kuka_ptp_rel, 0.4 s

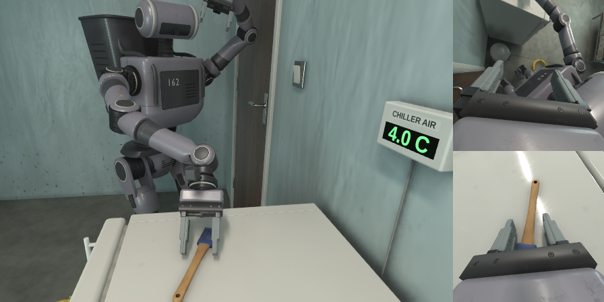R joints 74 31 -86 39 -145 60 81, 679 -494 22, 45 -61 -65, -81 -59 0, 54. L joints 140 34 -68 92 -44 93 42, 268 69 515, 19 -54 -82, -70 -66 27, 94. Torso joints 365. Camera 992 -841 405, -55 76 -34, 81 59 2

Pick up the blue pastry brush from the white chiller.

R: PTP_REL {A1 -0.21, A2 -0.35, A3 0.03, A4 -0.98, A5 0.06, A6 -0.67, A7 -0.21}
R: GRIP(14.0)
